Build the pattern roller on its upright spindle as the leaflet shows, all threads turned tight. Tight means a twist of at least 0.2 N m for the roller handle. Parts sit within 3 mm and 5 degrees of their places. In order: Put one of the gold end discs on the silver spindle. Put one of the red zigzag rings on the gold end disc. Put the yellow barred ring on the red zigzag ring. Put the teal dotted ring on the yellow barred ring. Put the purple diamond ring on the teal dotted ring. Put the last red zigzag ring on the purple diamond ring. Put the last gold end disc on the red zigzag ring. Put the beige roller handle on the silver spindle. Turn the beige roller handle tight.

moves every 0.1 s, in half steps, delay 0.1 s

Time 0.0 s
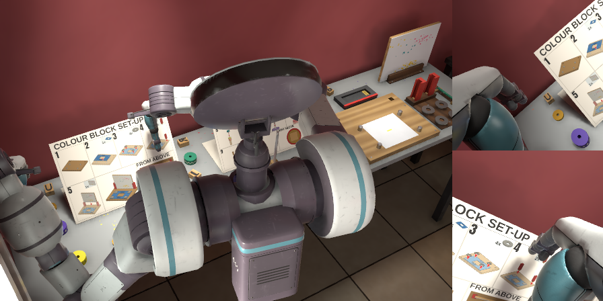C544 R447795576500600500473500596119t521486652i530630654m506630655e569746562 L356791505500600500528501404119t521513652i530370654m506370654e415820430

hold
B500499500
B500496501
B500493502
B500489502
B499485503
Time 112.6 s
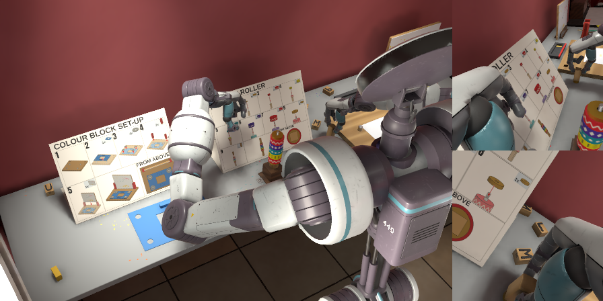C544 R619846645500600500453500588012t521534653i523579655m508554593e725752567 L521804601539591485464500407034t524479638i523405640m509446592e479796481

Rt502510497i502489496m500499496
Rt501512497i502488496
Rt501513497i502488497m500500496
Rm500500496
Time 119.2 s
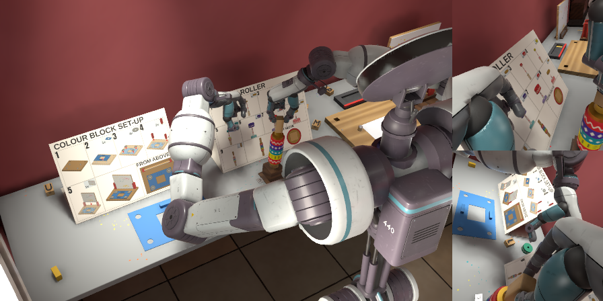C544 R555791591500600499401500513010t522536653i524577655m509556579e694743588 L521804601539591485464500407034t524479638i523405640m509446592e479796481

Rt500499500i500501500
R499498503502502499500
R500500500t500499500i500501500
hold
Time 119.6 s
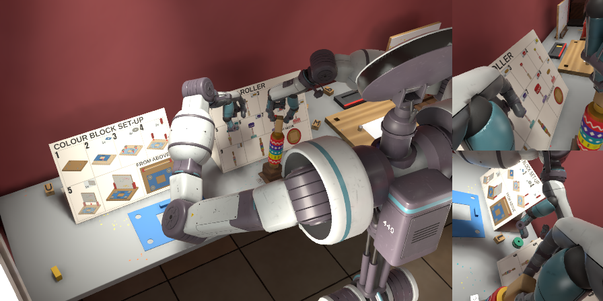C544 R555790592500600500402500522013t522534653i524579655m509556579e694748587 L521804601539591485464500407034t524479638i523405640m509446592e479796481

Rt500495500i499505500m500500501
Rt500492500i499511499m500501504
Rt500494500i499508499m500499508
Rt500498500m500500507
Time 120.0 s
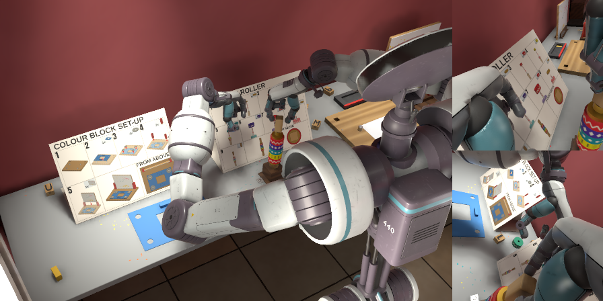C544 R555790591500600501402500522023t521528653i523587655m509556581e694748587 L521804601539591485464500407034t524479638i523405640m509446592e479796481

Rm500500507
Rm500499506
R496496499i500499500m500500503
R489490499m500500502
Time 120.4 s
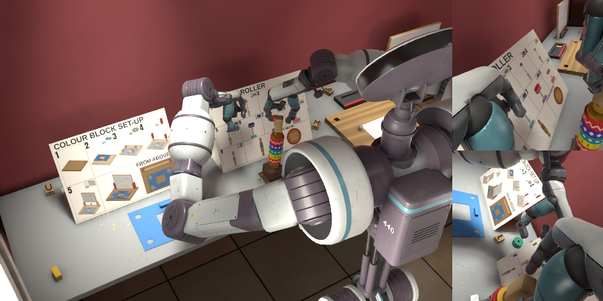C544 R555790591500600501402500522024t521528653i522589654m509555591e694748587 L521804601539591485464500407034t524479638i523405640m509446592e479796481

R482488495500498500500m500500502
R475494487500496500500
R471500482500494500500m500499501
R470500486500492500500
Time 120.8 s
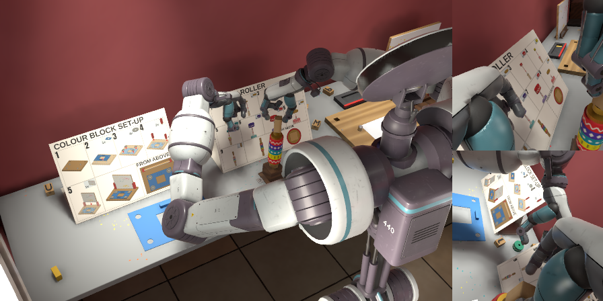C544 R552788590500600501402500521024t521527653i523588654m509555592e691748588 L521804601539591485464500407034t524479638i523405640m509446592e479796481

R469500495500492500500
R470500503500492500500t501505500
R473500513500492500500t500506499
R479500521501492502500t498507499
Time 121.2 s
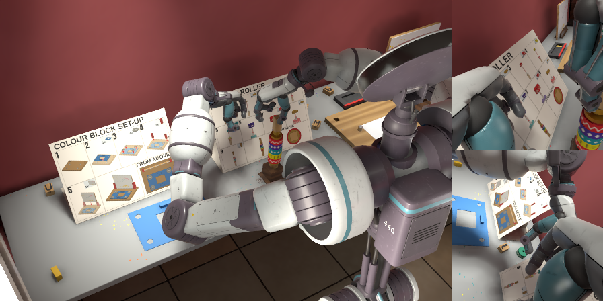C544 R546789589500600500401500515027t524524654i523588654m509554593e685749590 L521804601539591485464500407034t524479638i523405640m509446592e480796481

R490500528501492502500t496507499
R502498533501492502500t493506499
R511500534500492500500t491503499
R521502527500492500500t493499500
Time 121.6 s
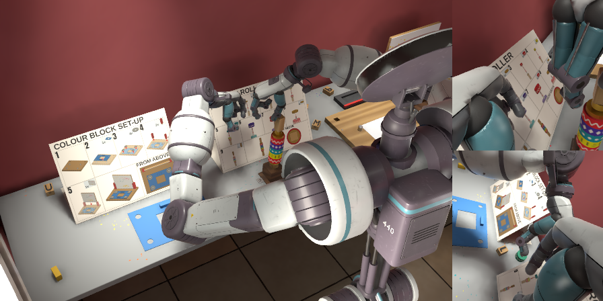C544 R544788593500600500400500509017t524534652i523588654m509554593e682749590 L521804601539591485464500407034t524479638i523405640m509446592e479796481

R528502516500492500500t494495501
R533502506500492500500t496492501
R532502496500492500500t499491501
R528502489500492500500t501491501
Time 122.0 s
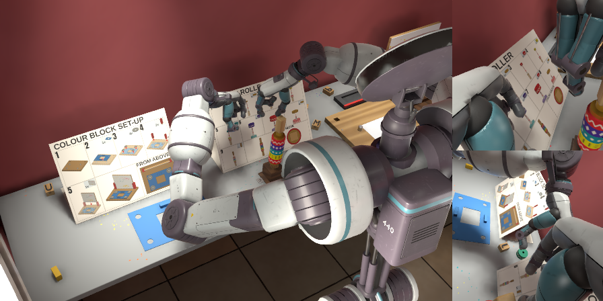C544 R549789596500600500400500504018t517533652i523588654m509554593e686748590 L521804601539591485464500407034t524479638i523405640m509446592e479796481

R521502479500492500500t503493501
R512500471500492500500t504494501
R501500470500492500500t506497501
R493500471500492500500
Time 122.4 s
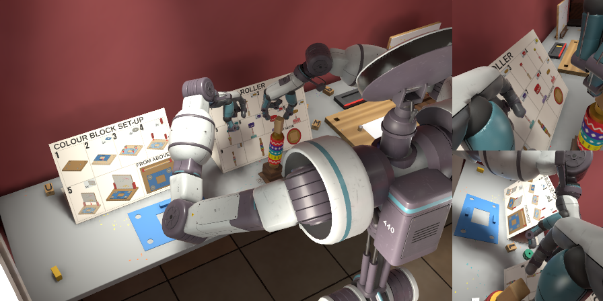C544 R553789591500600501400500498027t518524653i523588654m509554593e690748588 L521804601539591485464500407034t524479638i523405640m509446592e480796481

R483500474499492498500t504502500e483496507
R475500481499492498500t503505500
R472500490500492500500t501504500
R472500496500492500500t499504499
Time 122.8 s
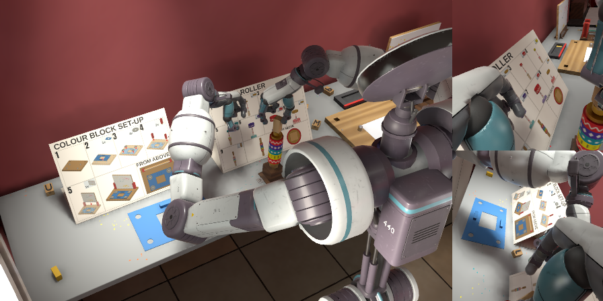C544 R549789587500600500400500492027t523524654i523588654m509554593e687748589 L521804601539591485464500407034t524479638i523405640m509446592e479796481

R473500508500494500500t498506499
R476500518500494500500t498506499
R484498524501492502500t496506499
R493498532501492502500t493505499
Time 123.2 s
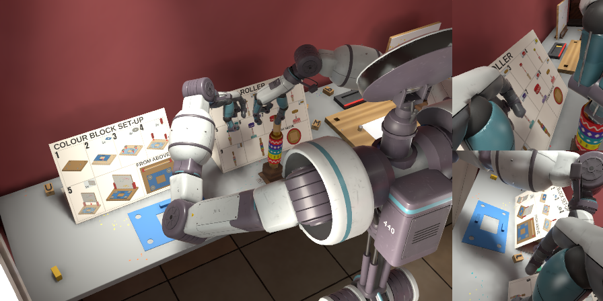C544 R544789587500600500401500487024t528527653i523588654m509554593e682749591 L521804601539591485464500407034t524479638i523405640m509446592e479796481

R505500534500492500500t489503499
R514504531500490500500t491499500
R524502522500490500500t493496500
R531502513500492500500t496493501
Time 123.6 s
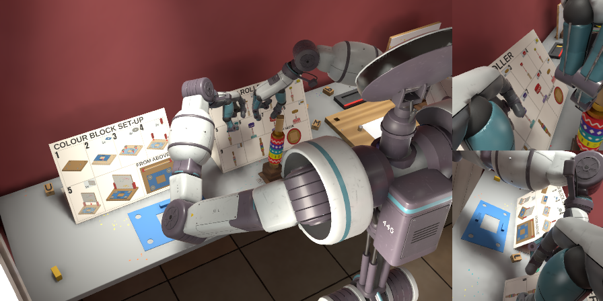C544 R544789592500600500402500482015t521536652i523588654m509554593e681748591 L521804601539591485464500407034t524479638i523405640m509446592e479796481

R534502502500492500500t499490502
R531502492500492500500t501491502
R525502486500492500500t503493501
R518502477500494500500t505495501
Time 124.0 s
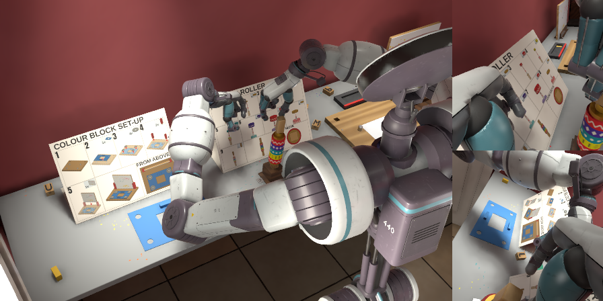C544 R550789593500600500403500476022t515529653i523588654m509554593e686748590 L521804601539591485464500407034t524479638i523405640m509446592e480796481

R510500472500494500500t506497501e510494499
R499500469500492500500t506500500
R489498472500492500500t505502500
R479500475499492498500t504504500
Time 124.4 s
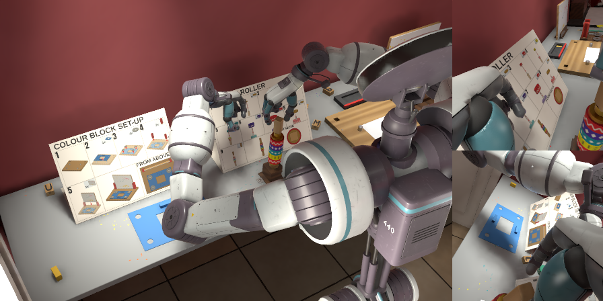C544 R553789588499600501404500471029t521521654i523588654m509554593e688748589 L521804601539591485464500407034t524479638i523405640m509446592e479796481

R474500485499492498500t502505500
R473502494500492500500t499504499
R473502500498492501500
R473500508498492501500t496505499
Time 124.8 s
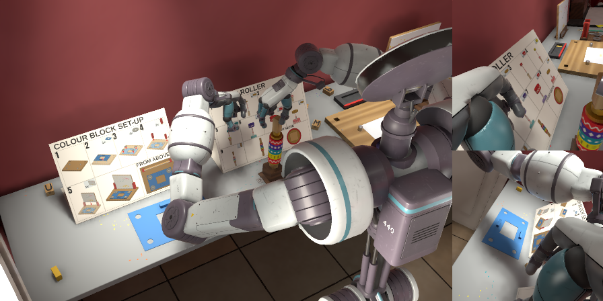C544 R548789585500600501406500465026t525525654i523588654m509554593e683749590 L521804601539591485464500407034t524479638i523405640m509446592e479796481

R479500519500492500500
R486500528503492501500t493504499
R498500532501492502500t490502499
R509502535500492500500t487497500
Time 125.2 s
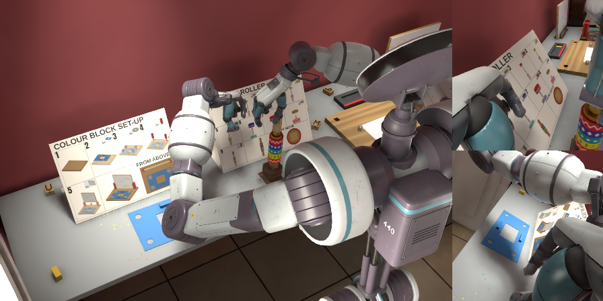C544 R544789587500600501408500461018t526533652i523588654m509554593e677749592 L521804601539591485464500407034t524479638i523405640m509446592e479796481

R519504527500492500500
R527504519500492500500t495493501
R532502509500492500500t499491502
R534502500500492500500t502490502
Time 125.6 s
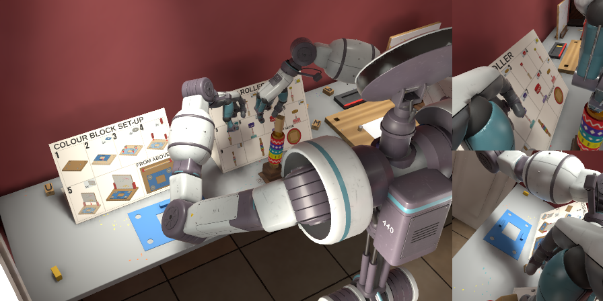C544 R547789592500600500410500455018t515533652i523588654m509554593e678749591 L521804601539591485464500407034t524479638i523405640m509446592e479796481

R526500496500494500500t504492501
R513502496t505495501
Rt506497501
Rt505500501
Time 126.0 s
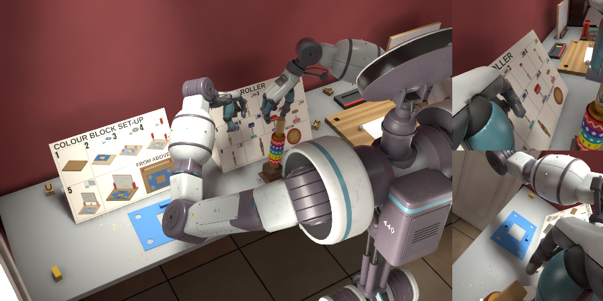C544 R552789592499600500412500452027t517524653i523588654m509554593e682749590 L521804601539591485464500407034t524479638i523405640m509446592e479796481

Rt505501500
Rt505503500
R505500494500498500500t505504500e504492501
R510500484500496500500t504505499
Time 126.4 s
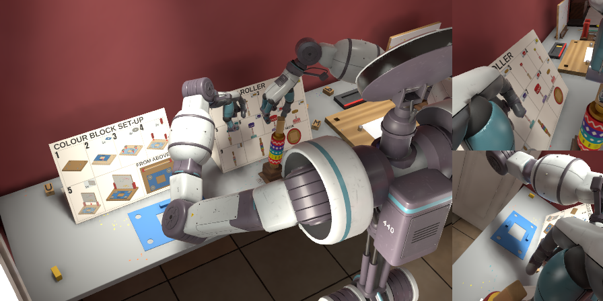C544 R552789592500600500412500452028t521523654i523588654m509554593e682749590 L521804601539591485464500407034t524479638i523405640m509446592e479796481

R511500475500494500500
R507502468500492500500t503505499
R497500470500492500500
R487498473500494500500t502505500
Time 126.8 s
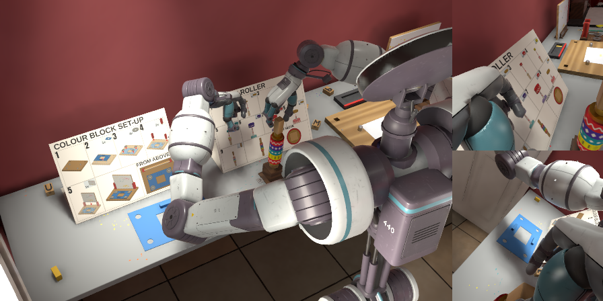C544 R554790587500600501415500448025t523526653i523588654m509554593e684749590 L521804601539591485464500407034t524479638i523405640m509446592e480796481

R479500479500494500500t501505500
R472500486500492500500t499506500
R469500495500492500500
R470500505499492498500t497504499
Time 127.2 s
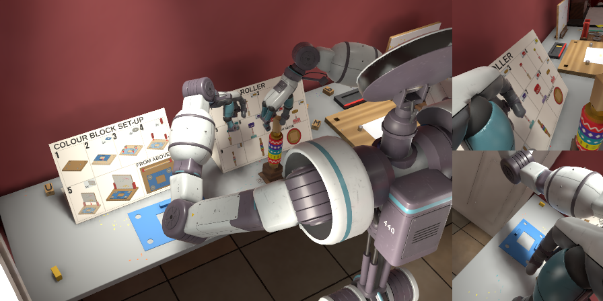C544 R550790583499600500417500444023t525528654i523588654m509554593e680750591 L521804601539591485464500407034t524479638i523405640m509446592e480796481

R477500514500492500500t496503499
R484500522500492500500t494501499
R492500528500492500500t493498500
R502502533500492500500t492494500
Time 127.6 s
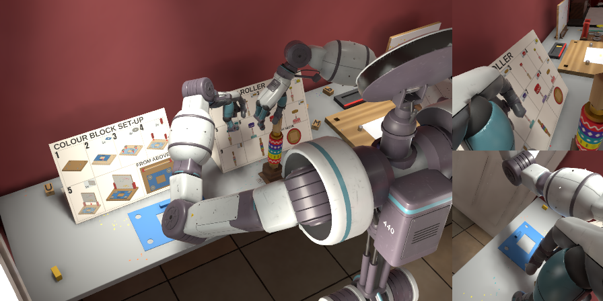C544 R545789585500600500421500439016t525535652i523588654m509554593e674750592 L521804601539591485464500407034t524479638i523405640m509446592e479796481

R511504528500492500500t495494501
R522502522500492500500t496492501
R530502516500492500500t499490502
R536502507500492500500t502489502e525492498
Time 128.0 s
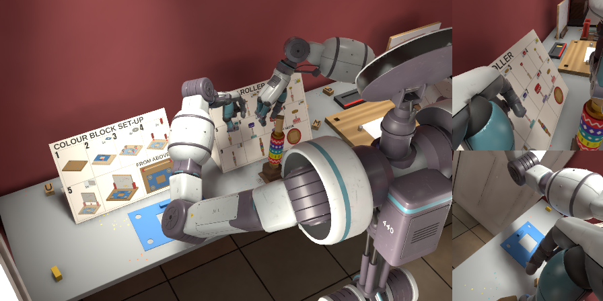C544 R547789590500600500424500435017t516534652i523588654m509554593e673750592 L521804601539591485464500407034t524479638i523405640m509446592e479796481

R535502497500492500500t505490501
R530500488500494500500t505494501
R521500479500494500500t505497500
R512502471500492500500t505501500
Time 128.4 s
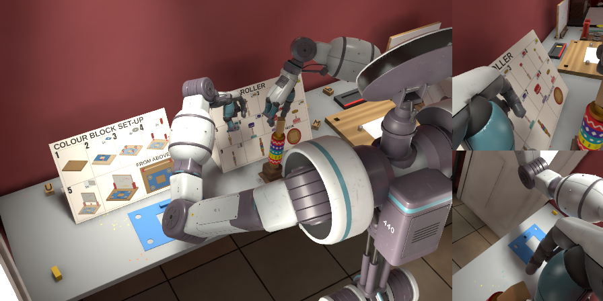C544 R554790589499600500428500431029t518522654i523588654m509554593e678749592 L521804601539591485464500407034t524479638i523405640m509446592e479796481

R503502470499492498500t504503500
R493500471499492498500t504505500
R499500477t502506500
R517502486t500508500
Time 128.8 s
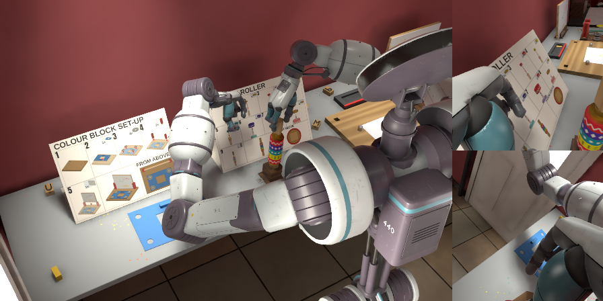C544 R554790583500600501432500427029t524522654i523588654m509554593e678749591 L521804601539591485464500407034t524479638i523405640m509446592e479796481

R528504502t498505499
R523504518t498501499
R512504530t498500500
R501506535
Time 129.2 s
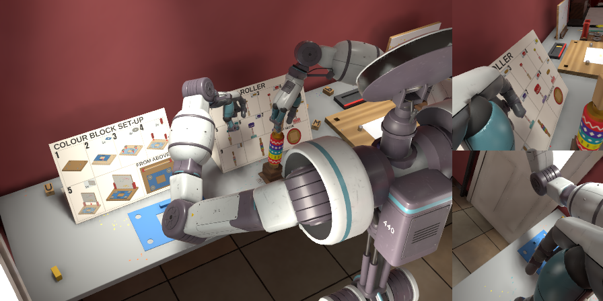C544 R559791584500600500432500427023t522528653i523588654m509554593e682750590 L521804601539591485464500407034t524479638i523405640m509446592e479796481

R489506533
R482508529500498500500
R484508522e481496506
R491504511
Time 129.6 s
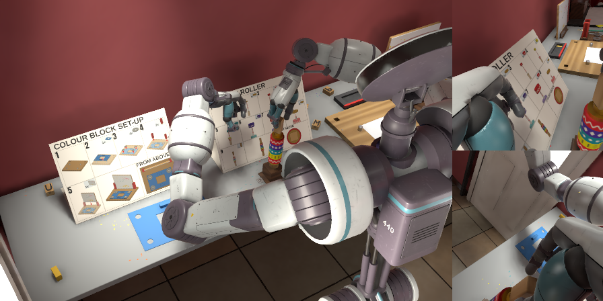C544 R556792591500600500433500426023t522528653i523588654m509554593e679750591 L521804601539591485464500407034t524479638i523405640m509446592e479796481

hold
hold
hold
hold
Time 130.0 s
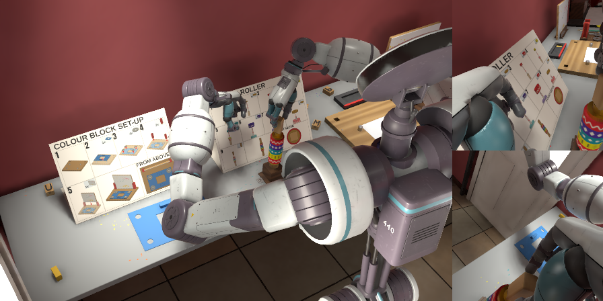C544 R556792592500600500433500426023t522528653i523588654m509554593e678750591 L521804601539591485464500407034t524479638i523405640m509446592e479796481

R500502500
hold
R500502500
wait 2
R502500499t500499500i500501500
R504500501t500502500i500499500
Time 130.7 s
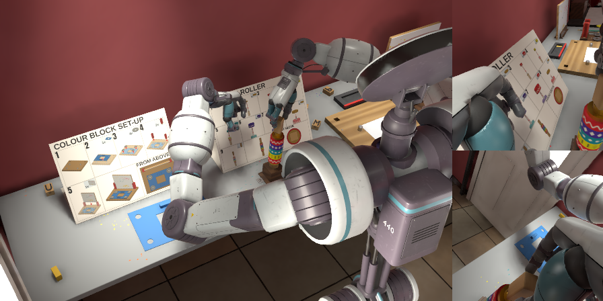C544 R556793592500600500433500426023t522528653i523588654m509554593e678750591 L521804601539591485464500407034t524479638i523405640m509446592e479796481

Rt500506500i500496501
hold
Rt499505500i500495500
Rt500505500i501493500
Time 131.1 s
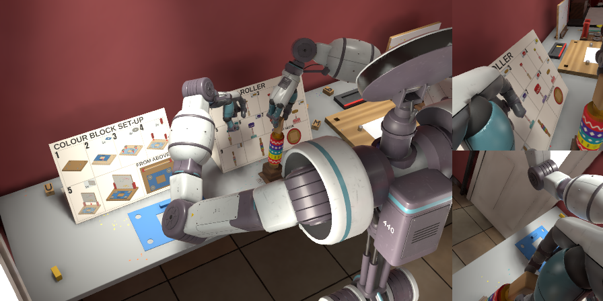C544 R556793592500600500433500426016t522533653i523585655m509554593e679750591 L521804601539591485464500407034t524479638i523405640m509446592e479796481

Rt500504500i501493500
Rt500505500i500498500
Rt500501499i500496499
Rt501511497i502486496m500500498
Rt502521493i504475492m500499496
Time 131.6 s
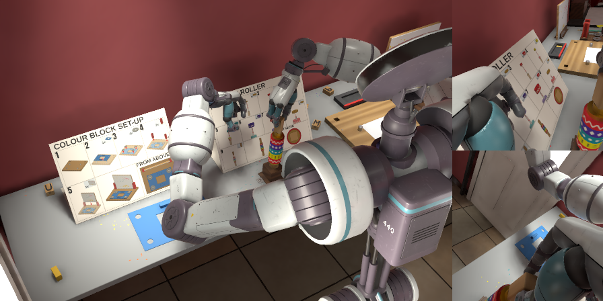C544 R556792592500600500433500426010t521537654i523581656m509554593e679750591 L521804601539591485464500407034t524479638i523405640m509446592e479796481

Rt503529490i505469489
Ri505471489m500500496
Rt503529490m500500496
Rm500500496
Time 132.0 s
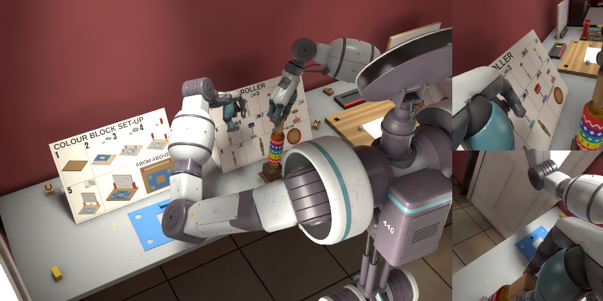C544 R556793592500600500433500426008t521538653i523578655m509554588e679750591 L521804601539591485464500407034t524479638i523405640m509446592e479796481

R500500500500506500500m500500496
R500500500500532500500
R502500499500560500500m500500496
R504500501500574500500
